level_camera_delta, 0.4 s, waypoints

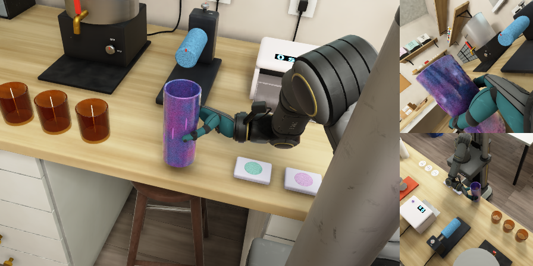R -7 466 561, -87 7 -49, -49 6 87, 64, tips 11 2 105, 18 78 106, 3 79 105. Camera 575, 5 65 76, 100 -8 0

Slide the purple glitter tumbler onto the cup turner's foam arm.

R487449526452523498485t503531496i500481500m500489499
